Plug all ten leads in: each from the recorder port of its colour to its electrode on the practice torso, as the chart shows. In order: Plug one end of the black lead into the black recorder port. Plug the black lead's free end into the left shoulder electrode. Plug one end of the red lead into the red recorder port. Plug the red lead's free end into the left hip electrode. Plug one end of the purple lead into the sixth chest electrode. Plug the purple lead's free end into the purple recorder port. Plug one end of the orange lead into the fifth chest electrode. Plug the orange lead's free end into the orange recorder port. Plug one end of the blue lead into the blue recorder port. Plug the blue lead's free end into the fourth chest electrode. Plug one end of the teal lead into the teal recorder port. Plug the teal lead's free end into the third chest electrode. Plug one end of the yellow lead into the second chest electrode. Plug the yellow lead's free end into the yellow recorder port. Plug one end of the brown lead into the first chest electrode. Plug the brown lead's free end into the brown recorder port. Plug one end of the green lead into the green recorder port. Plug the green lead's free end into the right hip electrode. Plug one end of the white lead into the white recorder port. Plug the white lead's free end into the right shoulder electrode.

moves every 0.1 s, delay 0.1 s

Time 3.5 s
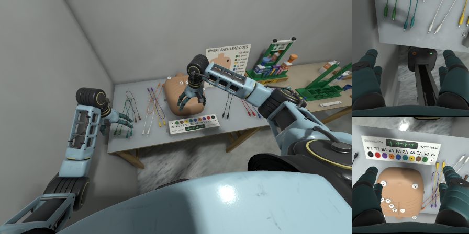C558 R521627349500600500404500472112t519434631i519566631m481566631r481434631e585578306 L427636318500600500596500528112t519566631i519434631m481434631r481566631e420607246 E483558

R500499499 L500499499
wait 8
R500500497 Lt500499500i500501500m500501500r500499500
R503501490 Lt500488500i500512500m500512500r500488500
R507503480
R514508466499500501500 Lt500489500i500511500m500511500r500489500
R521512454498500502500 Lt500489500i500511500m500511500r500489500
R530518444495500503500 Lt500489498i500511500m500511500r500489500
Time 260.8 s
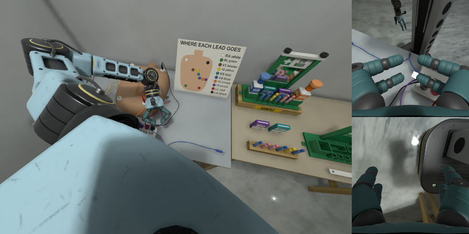C563 R540732165497600496420500560112t519434631i519566631m481566631r481434631e529602160 L483629305513561422401501484020t519518609i519482609m481482609r481518609e412556323 E540562

L562498485519540499500e573558523
L562498483518541497500e582549520
L561498481517542495500
L561498480516542493500e592524511
L560498479515542492500e593505510
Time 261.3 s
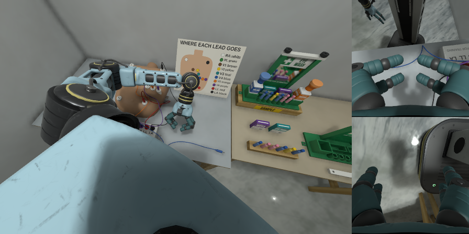C563 R539732165497600496420500560112t519434631i519566631m481566631r481434631e528602160 L505629299476577441408501538020t519518609i519482609m481482609r481518609e439579331 E540562

L559498478514542490500e591487509
L557498478513542489500e586479503
L556500480512542487500e578481495
L554502480510542486500
L552508481508541484500
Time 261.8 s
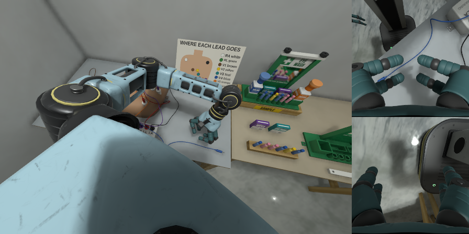C563 R539732165497600496420500560112t519434631i519566631m481566631r481434631e528602160 L527630292463589473443501582020t519518609i519482609m481482609r481518609e473577333 E540562

L550513481507541482500
L547521483505541481500
L543529484503541480500
L535538487501539479500
L526545490499537479500
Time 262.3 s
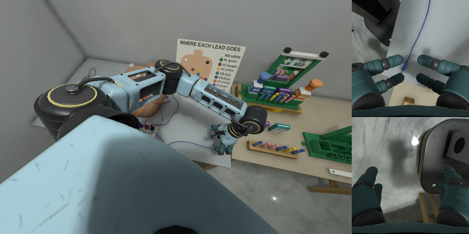C563 R539732165497600497420500560112t519434631i519566631m481566631r481434631e528602160 L546637286476597498494501600020t519518609i519482609m481482609r481518609e493575326 E540562

L514548494498531481500
L506547497497525485500
L500540498498516489500
L498530499
L498519499
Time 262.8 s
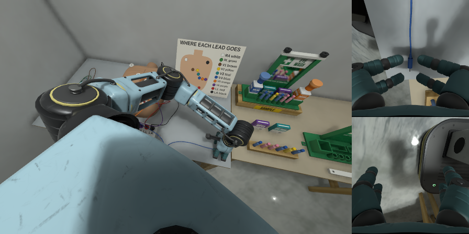C563 R539732165497600497420500560112t519434631i519566631m481566631r481434631e528602160 L553654284496600501530500595020t519518609i519482609m481482609r481518609e492580323 E540562

hold
hold
hold
hold
hold
hold
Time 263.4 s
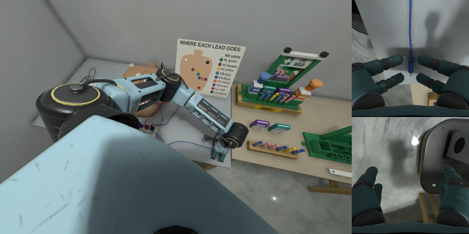C563 R539732165497600497420500560112t519434631i519566631m481566631r481434631e528602160 L552657284498600501531500595020t519518609i519482609m481482609r481518609e491582323 E540562

hold
L498500500
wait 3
L499499500
hold
hold
L499504500
L500509501
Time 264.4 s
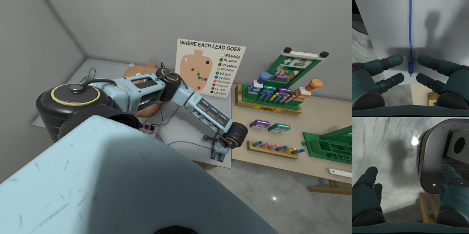C563 R539732165497600497420500560112t519434631i519566631m481566631r481434631e528602160 L552657284498600500531500595020t519518609i519482609m481482609r481518609e491582323 E540562

L500516501500499500500
L500519501
L499520501
L498518500
L498515500
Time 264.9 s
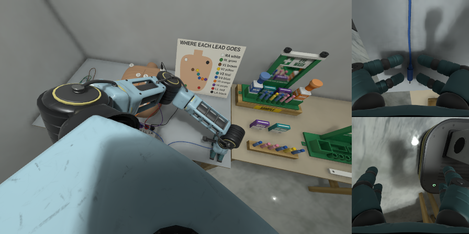C563 R539732165497600497420500560112t519434631i519566631m481566631r481434631e528602160 L552663284498600500531500595020t519518609i519482609m481482609r481518609e491584322 E540562

L499512500
L499508500
L499505500
Lt500495500i500505500m500504501r500496501
hold
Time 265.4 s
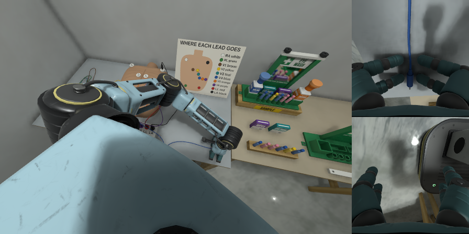C563 R539732165497600497420500560112t519434631i519566631m481566631r481434631e528602160 L552666285499600501531500595019t519518609i519482609m481482608r481518608e491585321 E540562

Lm500504501r500496501
L499504500t500496501i500504501m500504501r500496501
Lt500496501i500504501m500504501r500496501
Lt500496501i500504501m500501502r500499502
Lt500496501i500504501m500498501r500502501
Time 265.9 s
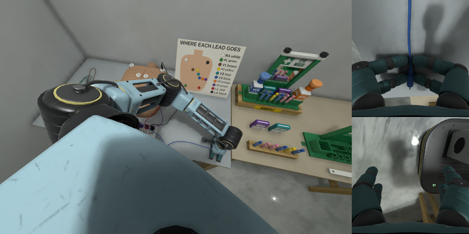C563 R539732165497600497420500560112t519434631i519566631m481566631r481434631e528602161 L552666285499600500531500595005t519510609i519489609m481488608r481512608e491585321 E540562

Lt500495500i500505500
Lt500495500
Lt500495500i500504500
Lt500499499i500502499m500502500r500498500
Lt500495496i500509494m500509495r500491495
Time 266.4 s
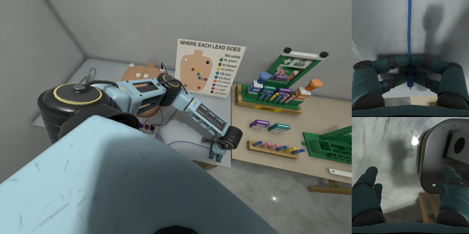C563 R539732165497600497420500560112t519434631i519566631m481566631r481434631e528602160 L552666285499600501531500595000t519505609i519492609m481487608r481513608e491585321 E540562

Lt500492492i500514488m500514490r500486490
Lt500491492i500515487m500515489r500485489
Li500514489
Lm500513491r500487491
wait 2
L499494500
L499484500500499500500
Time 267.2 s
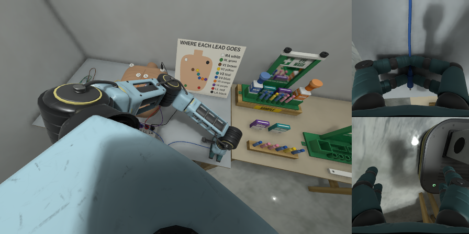C563 R539732165497600497420500560112t519434631i519566631m481566631r481434631e528602160 L552667285499600500531500595000t519505607i519494607m481489606r481511606e491585321 E540562

L499467500500495500500
L497453502500489500500
L489443511500481502500
L478438522500474504500
L467438534500469507500
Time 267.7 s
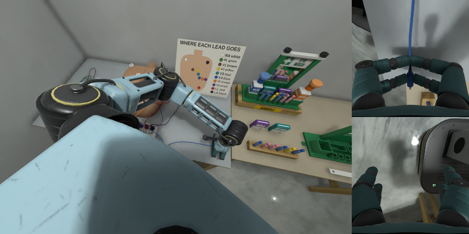C563 R539732165497600497420500560112t519434631i519566631m481566631r481434631e528602160 L551652286498600500518500598000t519505607i519494607m481489607r481511607e489582324 E540562

L458442543500465509500e461473530
L453446549499463511500
L450450552498461513500
L448454553496459514500
L447457554494458515500
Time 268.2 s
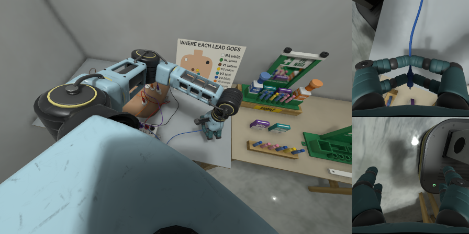C563 R539732165497600497420500560112t519434631i519566631m481566631r481434631e528602160 L535631303488599496472501596000t519505607i519494607m481489607r481511607e474572335 E540562

L446460554492457515500
L447462554490456515500
L448465553488456514500
L450468551486456513500
L452470549484457512500
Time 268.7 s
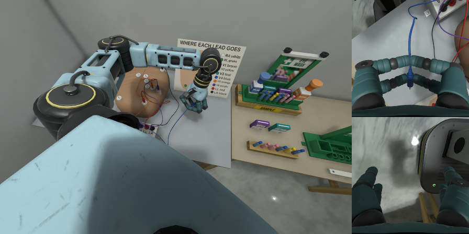C563 R539732165497600497420500560112t519434631i519566631m481566631r481434631e528602160 L515616323479594474424501565000t519505607i519494607m481489607r481511607e452564339 E540562

L453472548483457510500
L454474546482457508500
L455476545481457505500
L456477543480457503500
L456479541480458501500
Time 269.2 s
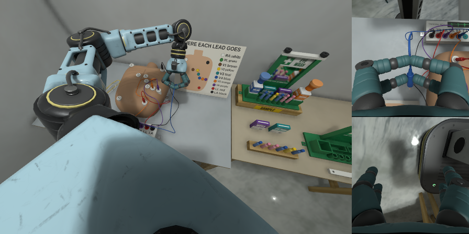C563 R539732165497600497420500560112t519434631i519566631m481566631r481434631e528602160 L498606340493582443401500513000t519505607i519494607m481489607r481511607e435559337 E540562

L457481540480458498500
L458482538480458496500
L460483537481458493500
L461485535481459491500
L462486534482459489500
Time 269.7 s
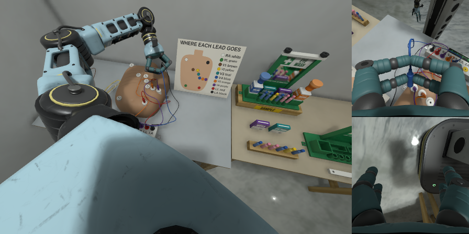C563 R540732165497600496420500560112t519434631i519566631m481566631r481434631e528602160 L483599355533564430409500458000t519505607i519494607m481489607r481511607e423555331 E540562

L463488533483459487500
L464490531485458485500
L465492530487458483500
L467494528489458481500
L469495526491459480500
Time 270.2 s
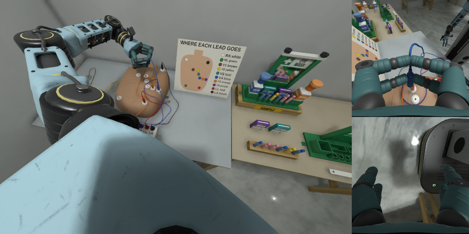C563 R540732165497600496420500560112t519434631i519566631m481566631r481434631e529602160 L470594368577539449445500416000t519505607i519494607m481489607r481511607e414552325 E540562

L474498522493459479500
L479501518495458479500
L487505510497458479500
L494512502499458481500e481480474
L501530491500462490500
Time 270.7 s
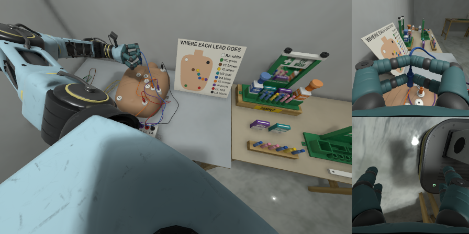C563 R540732165497600496420500560112t519434631i519566631m481566631r481434631e529602160 L462593377599511496496501400000t519505607i519494607m481489607r481511607e406545317 E540562

L506548483499467499500
L507556481499474501500
L506554484500479500500
L504542490
L502529494500492499500
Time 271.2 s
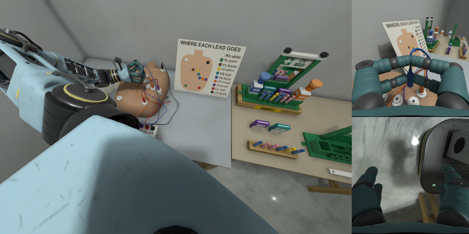C563 R540732165497600497420500560112t519434631i519566631m481566631r481434631e529602160 L463610373594504535535500406000t519505607i519494607m481489607r481511607e403543312 E540562

L502516497500497500500
hold
hold
hold
hold
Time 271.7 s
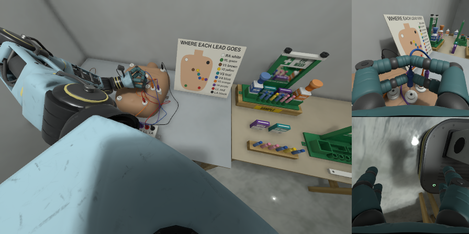C563 R540732165497600497420500560112t519434631i519566631m481566631r481434631e529602160 L464616372592504539539500408000t519505607i519494607m481489607r481511607e404547315 E540562

hold
hold
L502499500
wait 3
L501500499
hold
hold
L501503499500500501500
L502507498
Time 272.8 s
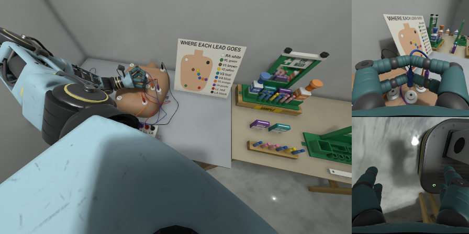C563 R540732165497600497420500560112t519434631i519566631m481566631r481434631e529602160 L464616372592504539539500408000t519505607i519494607m481489607r481511607e404547315 E540562

L502510498500500502500
L502512498500500502500
L502511498
L501509499
L501507499
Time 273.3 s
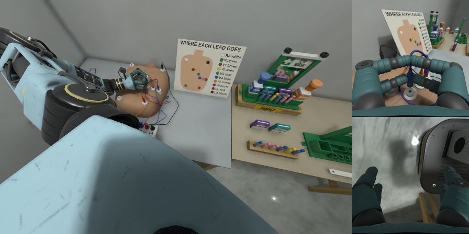C563 R540732165497600497420500560112t519434631i519566631m481566631r481434631e529602160 L464620371592506539539501408000t519505607i519494607m481489607r481511607e405549316 E540562

L501506500
hold
hold
hold
hold
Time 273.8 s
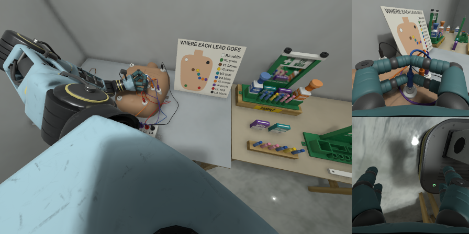C563 R540732165497600497420500560112t519434631i519566631m481566631r481434631e529602160 L464622372592506539539501408000t519505607i519494607m481489607r481511607e406550317 E540562

L500502499
L499504499
L498505499
L498507499
L499507500
L500508499499500501500
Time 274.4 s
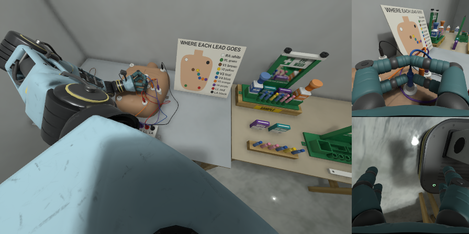C563 R540732165497600497420500560112t519434631i519566631m481566631r481434631e529602160 L464623371592506539539501408000t519505607i519494607m481489607r481511607e406551317 E540562

L500508500
L500509500
L500509500
hold
L500505500500500500500
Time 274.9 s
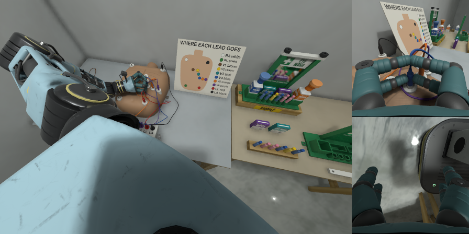C563 R540732165497600497420500560112t519434631i519566631m481566631r481434631e529602161 L463625372592507539539501408000t519505607i519494607m481489607r481510607e407552318 E540562

hold
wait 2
L501501500t500492495i500512490m500512491r500488491
L501499500t500499498i500505495m500506495r500494495
L501498500t500509501i500494500m500497500r500503500
L500499500t500513502i500488502m500493502r500508502
